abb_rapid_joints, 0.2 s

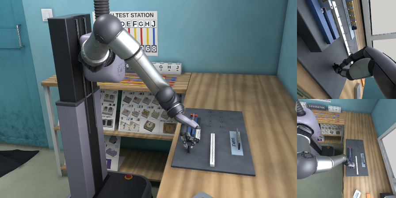R joints 139 44 3 119 -146 -42 88, 477 -323 33, 2 -43 -90, 100 3 0, 0, tips 18 29 105, 17 44 105, 6 37 63, -8 34 56. Torso joints 683. Base. Camera 565 -1156 537, -25 90 -37, 97 26 -3
MoveAbsJ [139.5,44.5,2.8,119.3,-145.6,-42.1,88.1], vmax, fine, tool0;
g_MoveTo 0.0;
Set_thumb [17.8,28.8,105.0];
Set_index [17.0,43.8,104.7];
Set_middle [5.5,36.6,62.5];
Set_ring [-8.4,33.6,55.8];
Set_torso [683.3];
Set_base [0.0,0.0,0.0];

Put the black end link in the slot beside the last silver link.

Set_thumb [18.4,34.6,103.4];
Set_index [18.0,43.6,104.7];
Set_middle [5.7,36.6,62.6];
Set_ring [-7.7,33.6,55.8];
